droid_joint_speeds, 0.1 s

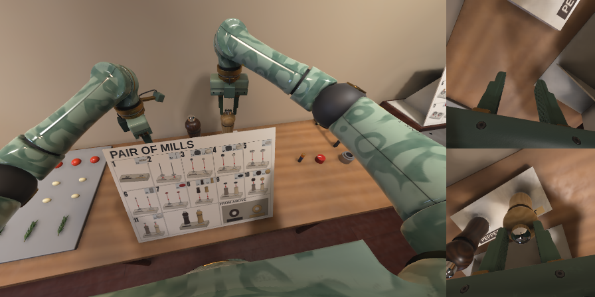R joints 84 14 -66 67 120 -133 -74, 565 -104 204, 0 0 -100, -16 -99 0, 35. L joints 68 28 -56 89 118 -139 -146, 513 175 151, 0 0 -100, -93 -37 0, 41. Torso joints 393. Base. Head -9 51. Camera 123 -13 545, 62 -10 -77, -16 -99 0

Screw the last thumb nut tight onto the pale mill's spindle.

[-0.01, 0.03, 0.01, 0.07, -0.03, 0.01, -0.02, 1.00, 0.01, 0.00, -0.01, 0.01, 0.01, 0.00, 0.01, 0.62, 0.000, 0.000, 0.000, 0.00, 0.00, 0.00]
